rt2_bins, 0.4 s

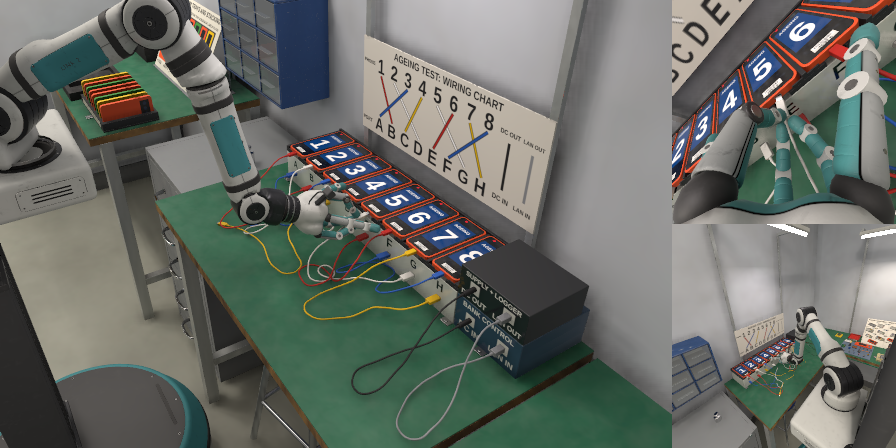R 664 -273 89, 91 -16 -38, -37 6 -93, 7, tips 0 -9 144, 100 -33 140, 8 9 146, -8 9 146, -93 -30 143. Base. Camera 35 -1236 861, 43 71 -57, 85 -52 -1

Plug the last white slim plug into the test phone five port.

0 128 127 129 127 139 136 255 128 128 128 128 128 128 128 127 127 129 127 128 130 129 129 128 128 128
